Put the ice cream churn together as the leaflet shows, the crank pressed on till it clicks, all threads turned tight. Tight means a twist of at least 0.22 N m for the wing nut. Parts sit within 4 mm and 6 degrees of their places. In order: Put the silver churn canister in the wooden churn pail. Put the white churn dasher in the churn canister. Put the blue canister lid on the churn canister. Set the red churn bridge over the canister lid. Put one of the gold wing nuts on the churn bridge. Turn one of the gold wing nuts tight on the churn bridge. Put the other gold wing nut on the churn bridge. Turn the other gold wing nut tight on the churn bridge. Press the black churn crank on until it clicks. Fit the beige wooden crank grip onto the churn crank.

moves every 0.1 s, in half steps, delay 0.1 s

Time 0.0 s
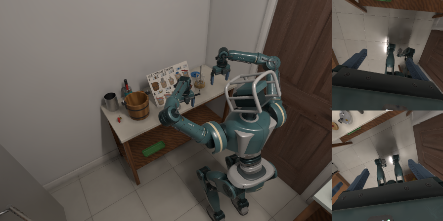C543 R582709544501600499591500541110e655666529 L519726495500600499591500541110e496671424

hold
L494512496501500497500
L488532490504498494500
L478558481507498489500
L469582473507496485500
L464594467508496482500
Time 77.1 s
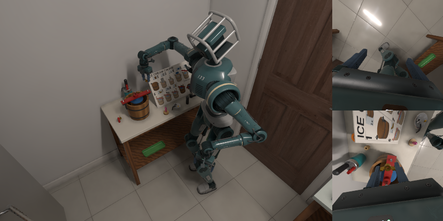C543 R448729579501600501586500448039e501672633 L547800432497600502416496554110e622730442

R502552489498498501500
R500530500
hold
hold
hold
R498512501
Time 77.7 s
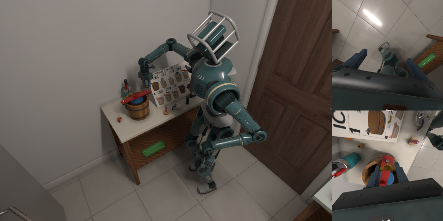C543 R449737578500600500586500449039e500674632 L547800432497600502416496554110e622730442

R498524501501498502500
R500526500
R500520500
R500516500
R500514500
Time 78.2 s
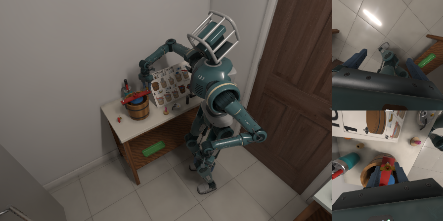C543 R448742578500600500587501450039e499675632 L547800432497600502416496554110e622730442

hold
hold
hold
R500506500
R500512500500508500500
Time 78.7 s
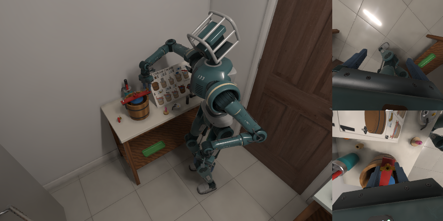C543 R448744578500600500587501450039e499676632 L548800432497600502416496554110e622730442

R500510500500544500500e497496499
R500504500498582501500e497494499
R497500499499600503500
R497500499498598501510
R497500499498560501500
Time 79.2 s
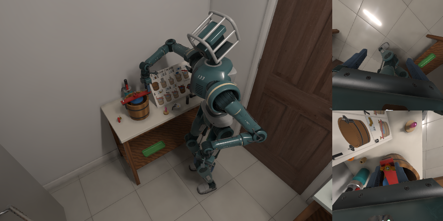C543 R449745578500600500534500406039e499675632 L547800432497600502416496554110e622729442

hold
hold
hold
hold
R501498502500504500500
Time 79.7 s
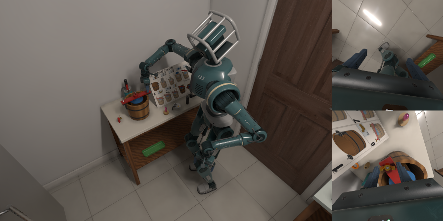C543 R448745578500600500526500403049e499675632 L547800432497600502416496554110e622729442

R503490501500520500500
R497484499500534500500
R480488497500526500500
R464496501
R468498523
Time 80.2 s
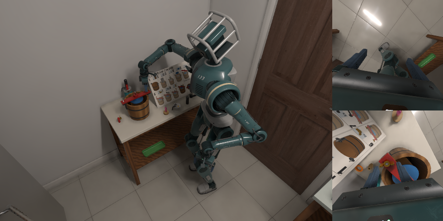C543 R444743578500600500508500400049e497675630 L548800432497600502416496554110e622729442

R482500543500500500500
R497500548
R507500542
R523500532
R536502523
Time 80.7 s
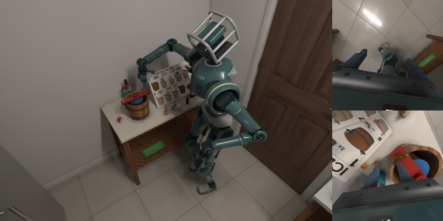C543 R444743589500600500508500400049e503675634 L547800432497600502416496554110e622729442

R543502507
R547502495
R538500477
R521500464
R498500460
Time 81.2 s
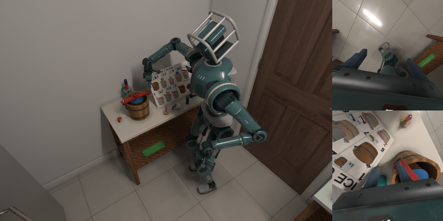C543 R454743586499600501507501400048e508675637 L547800432497600502416496554110e622729442

R481500462
R464500473e459494477
R454500485
R453498505
R461500521
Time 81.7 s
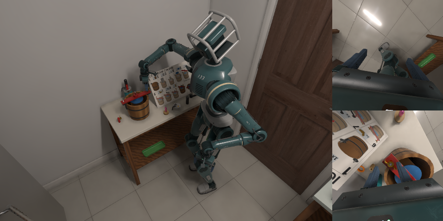C543 R445743581500600500508500400049e499675632 L547800432497600502416496554110e622729442

R479500534
R496500540
R517500539
R535502530
R546502515
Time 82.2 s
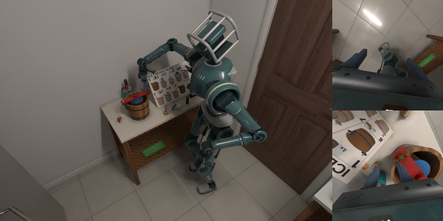C543 R446743589499600500507500400049e504675635 L547800432497600502416496554110e622729442

R548502497
R540502481
R524500467
R505500462
R487500460
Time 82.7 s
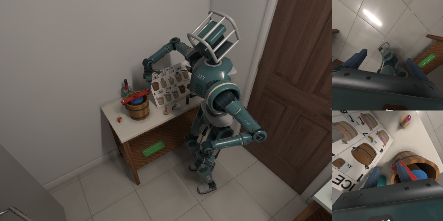C543 R454743584499600501507501400048e507675636 L547800432497600502416496554110e622729442

R467500470
R454500481
R451498500
R455498517
R473500531
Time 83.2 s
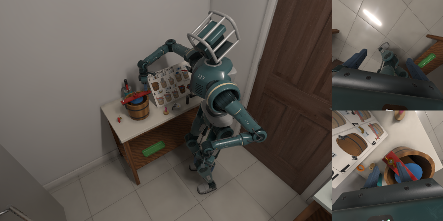C543 R443743582500600500508500400049e498676631 L547800432497600502416496554110e622729442

R493500539
R515502539
R531502531
R543502518
R548500503
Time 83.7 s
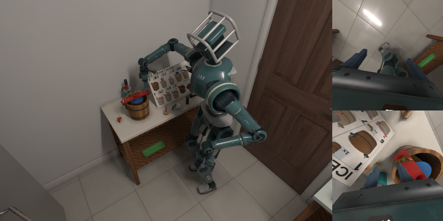C543 R447743590499600500507500400049e506675636 L547800432497600502416496554110e622729442

R544500486
R529500470
R509502462
R491502460
R472500466e459494477 Le500502500
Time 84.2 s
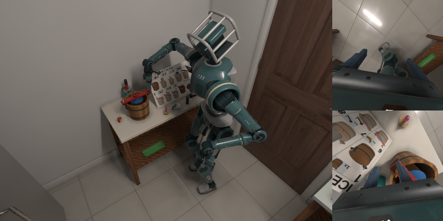C543 R453744583500600501507501400048e505676635 L547800432497600502416496554110e622729442

R457500478
R452498497
R455498511
R474500510
R491500505
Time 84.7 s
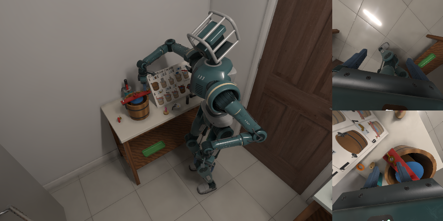C543 R443744582500600500508500400049e498675631 L547800432497600502416496554110e622729442

hold
hold
R522500485500470500500
R541502474500444500487
R531510480500458500500
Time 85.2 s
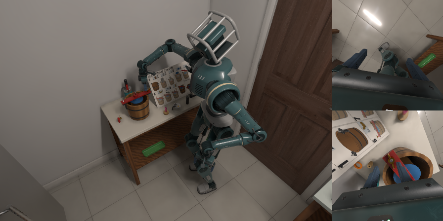C543 R447744579500600500528500404044e499675632 L547800432497600502416496554110e622729442

R510516492500484500460
R501514497500498500464
hold
hold
R501500502502506499500
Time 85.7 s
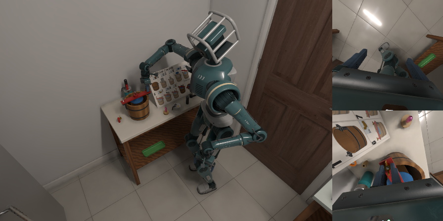C543 R448746578500600500535500406017e499676632 L547800432497600502416496554110e622729442

R501500502500532500500
R501500502500562500500
R501500502500590500500
R500500500500608500500e498498501
R500500500498616501500
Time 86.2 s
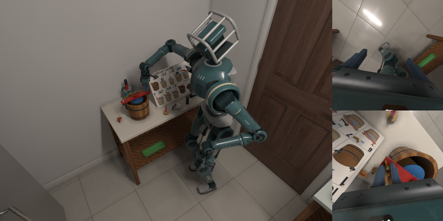C543 R448746578500600501471501404017e499676632 L547800432497600502416496554110e622730442

R500500500498618501500
R500500500498616501500
R500500500498614501500e501496502
R500500500498600501500
R500500500498576501500
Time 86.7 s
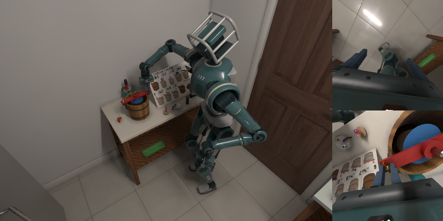C543 R449746578500600500403500478016e499676632 L548800432497600502416496554110e622730442

R498500501500542500500
R498500501500516500500
hold
hold
R497500499500522500500
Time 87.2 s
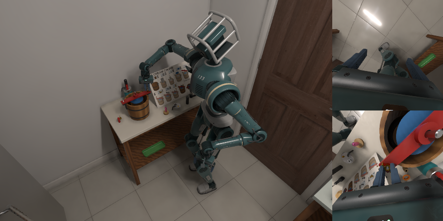C543 R449746578500600500400500495016e499676632 L548800432497600502416496554110e622730442

R497500499500538500500
R498500501499530503500
hold
hold
R498498501500498500520
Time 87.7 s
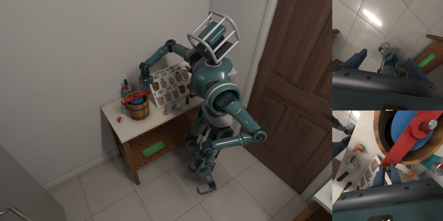C543 R449746578500600500401500512017e499676632 L548800432497600502416496554110e622730442

R498496501500494500500
hold
R502500499500498500500
hold
hold
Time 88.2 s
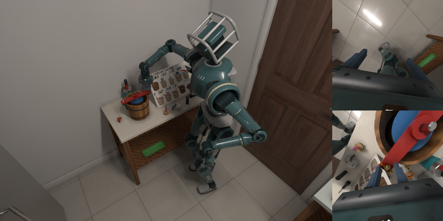C543 R448746578500600500400500508037e499676632 L547800432497600502416496554110e622730442

hold
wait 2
R500482500
R500460500
R500440500
R502434499
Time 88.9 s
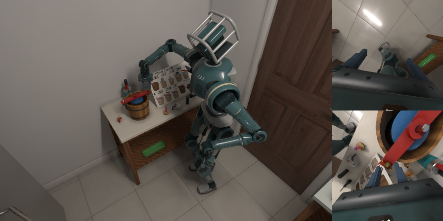C543 R448738578500600500400500508037e500675632 L547800432497600502416496554110e622730442

R500444500
R500460500
R500480500500500500500
R500494500
hold
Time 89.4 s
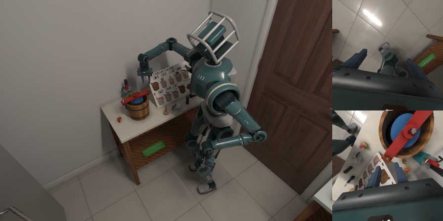C543 R448729578500600500400500508037e500673632 L547800432497600502416496554110e622730442

hold
hold
hold
R500502500
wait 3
B503502499
B512505496
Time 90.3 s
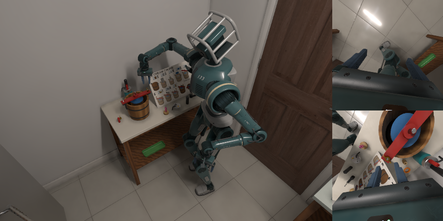C543 R448729578500600500400500508037e500673632 L547800432497600502416496554110e621730441

B523510493
B535516490
B545521487
B551523485
B554524484
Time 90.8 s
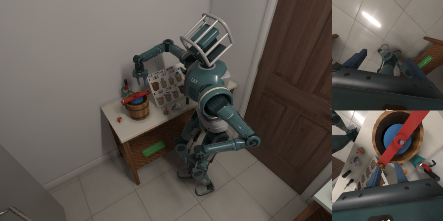C543 R436729570500600500401500512037e487673622 L529800421497600502418496557110e601730426

B555525484
B554524485
B548521486
B540518488
B530514491
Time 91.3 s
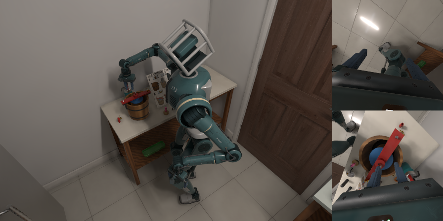C543 R413729559500600501402500517037e469673608 L498800405497600503421496562110e571730406

B520509494
hold
hold
hold
hold
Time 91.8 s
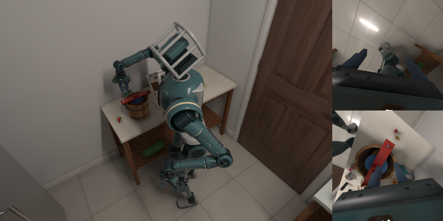C543 R409729557500600500402500519037e466673605 L491800401497600502422496563110e566730402

hold
hold
hold
hold
hold
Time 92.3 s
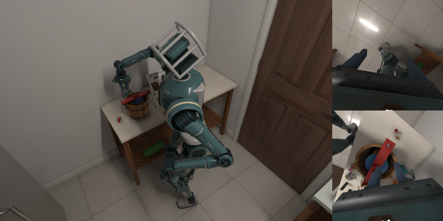C543 R409729557500600500402500519037e466673605 L491800401497600502422496563110e566730402

R482500492499490496500
R463500482498480490500
R442506471500468483500
R427514466500460478500
R424530465502456476500
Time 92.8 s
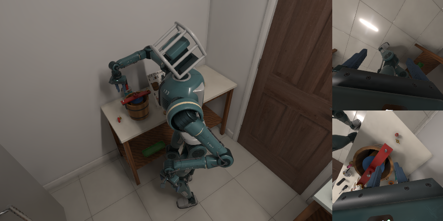C543 R399730552510600500400510500037e451673595 L491800401497600502422496563110e566730402

R430550467502458478500
R449582479503470486500
R473610491502484495500
R489626500
R496626501
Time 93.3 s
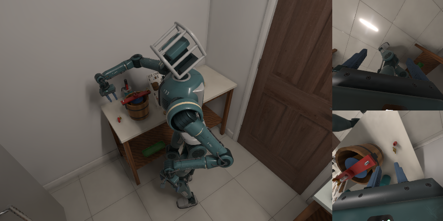C543 R385751546524597506407525474037e436683578 L491800401497600502422496563110e566730402

R498624501501500502500
R500612500
R500586500
R500556500
R500528500
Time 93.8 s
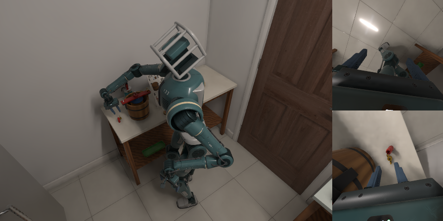C543 R385780546523597506407524474037e435696571 L491800401497600502422496563110e566730402

hold
R500500500
hold
R501504502
R501520504
R504536505
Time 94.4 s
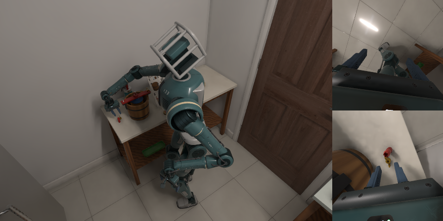C543 R385783546523597506406524474037e435697570 L491800401497600502422496563110e566730402

R506544504
R510542503
R510534503500498500500
R506526504
R503514501500500500500
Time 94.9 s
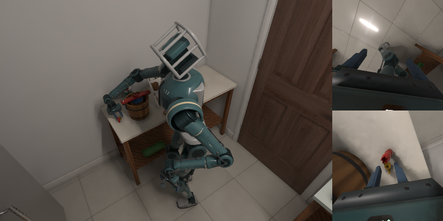C543 R387793547523597507407524473037e436703567 L491800401497600502422496563110e566730402

hold
R500502500500500500464
hold
hold
hold
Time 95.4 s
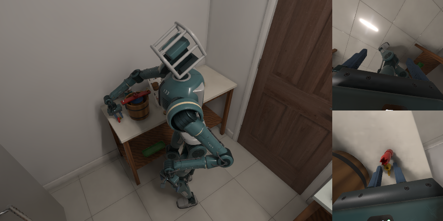C543 R387795548523597507407524473022e436703567 L491800401497600502422496563110e566730402

hold
hold
hold
R500500500
hold
hold
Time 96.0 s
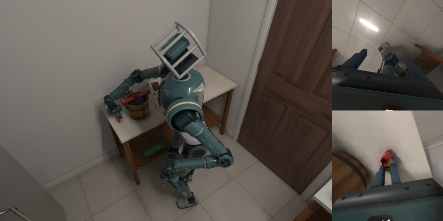C543 R388794548523597507407524473016e436703567 L491800401497600502422496563110e566730402

R495478498
R490452495
R486420497e491452521
R488398496
R495388498
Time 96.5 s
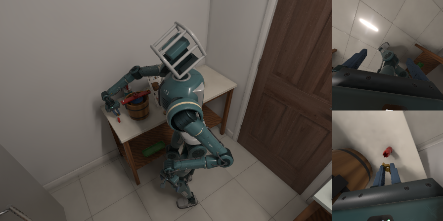C543 R385778547523597507407524473016e435694572 L491800401497600502422496563110e566730402

R499384498
R500382500
R500378500
R502382499499498498500
R504388500500492500500
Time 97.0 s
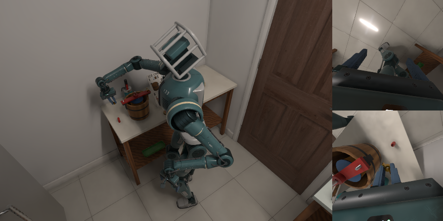C543 R384745547523597507407524473016e437679580 L491800401497600502422496563110e566730402

R509416501499466503500
R516450503498438505500
R520478503496424506500
R520494503496420506500
R520502501493416505500
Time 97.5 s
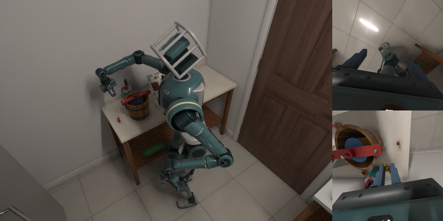C543 R389732547512598514434518427016e441673586 L491800401497600502422496563110e566730402

R521502499493416505500e526496529
R521502499493418503500e528492530
R522500500490416502500
R523500500489416500500
R525500497491416499500
